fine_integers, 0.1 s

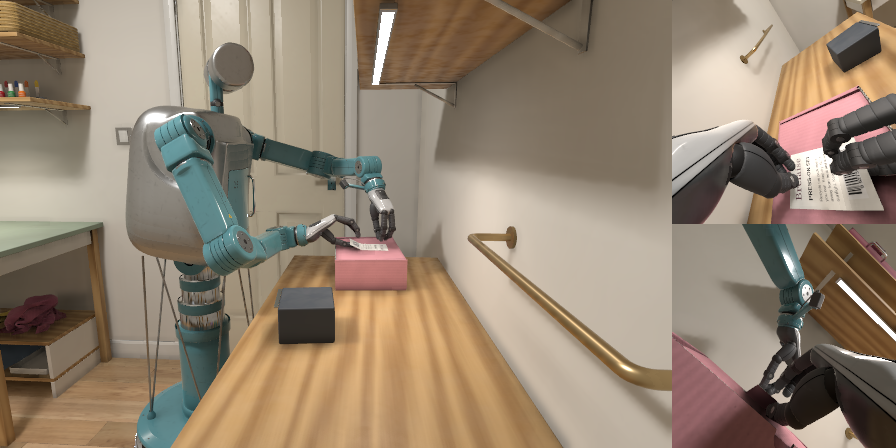R 493 -45 111, 88 2 -48, 48 1 88, 21, tips 15 29 125, 21 65 126, 4 65 125. L 575 -41 120, -2 3 -100, -53 85 3, 4, tips 15 -37 125, 21 -56 125, 4 -56 125. Base. Camera 518 -1210 378, -6 98 -19, 100 6 0
49344,-4493,11130,15529,15889,9375,2073,1517,2895,12494,2072,6458,12584,411,6478,12497,57491,-4074,12032,8694,-30108,-534,399,1486,-3728,12471,2083,-5641,12537,404,-5614,12487,0,0,0

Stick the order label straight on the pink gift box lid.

49349,-4624,11131,15437,16014,9449,2095,1417,2795,12495,2075,6466,12583,412,6486,12494,57291,-4086,11432,8702,-30105,-535,398,1494,-3739,12471,2080,-5633,12537,402,-5612,12482,-13,-24,0
